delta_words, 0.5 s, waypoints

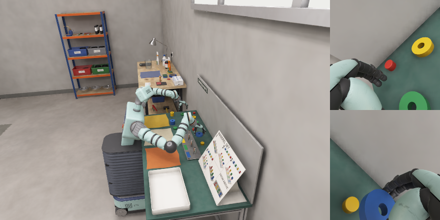R 240 1009 1534, 1 100 1, 100 -1 9, 52, tips 13 7 105, 18 71 105, 3 72 105. L 148 1058 2109, 0 100 -1, -98 0 -21, 72, tips 13 3 105, 18 -82 105, 4 -81 105. Base. Camera 1131, -2 45 89, 100 4 0

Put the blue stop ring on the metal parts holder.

R left 50 down 13 near 122 cw 10 tipleft 1 close 15t501520498i499487499m501493499 L near 1 close 1t500499500i500500500m500499499 B500500500
